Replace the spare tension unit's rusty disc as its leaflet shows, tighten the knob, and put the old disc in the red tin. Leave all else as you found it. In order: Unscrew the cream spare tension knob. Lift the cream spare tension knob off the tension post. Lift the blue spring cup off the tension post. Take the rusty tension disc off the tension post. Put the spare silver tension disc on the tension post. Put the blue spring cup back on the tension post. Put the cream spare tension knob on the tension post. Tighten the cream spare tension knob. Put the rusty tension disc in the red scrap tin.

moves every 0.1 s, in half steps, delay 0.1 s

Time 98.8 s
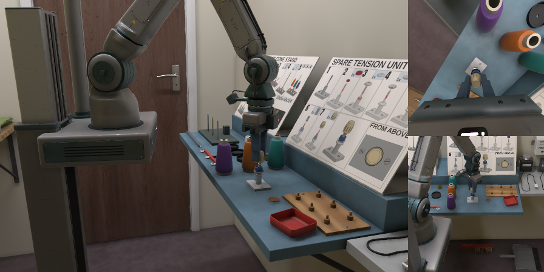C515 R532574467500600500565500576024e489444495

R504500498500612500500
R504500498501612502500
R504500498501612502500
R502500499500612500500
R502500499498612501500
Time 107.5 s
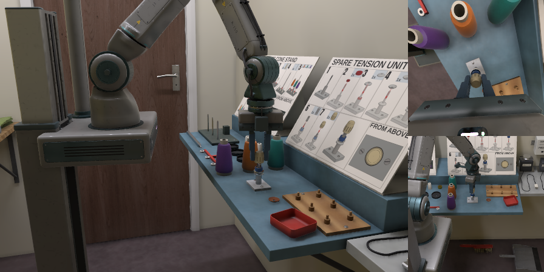C515 R532574467500600500599500484025e494447506

R501500497499612503500
R501500497499612503500
R499500498501612502500
R499500498501612502500
R500500500501612502500
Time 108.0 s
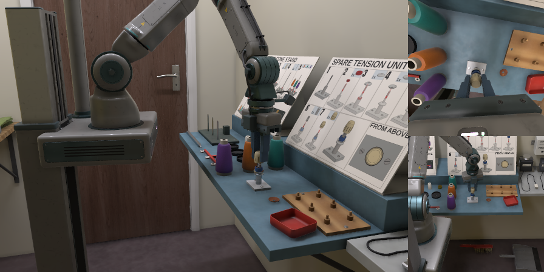C515 R533574467500600500538500407025e498452517

R500500500501612502500
R500500500501604502500
R500500500501568502500
hold
R501500502500504500500
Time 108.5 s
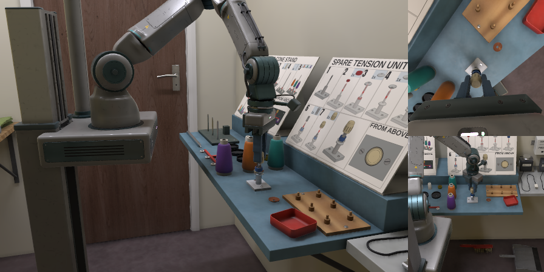C515 R533574467500600500451500413025e501458526

hold
hold
R501500502500498500513
hold
hold
hold
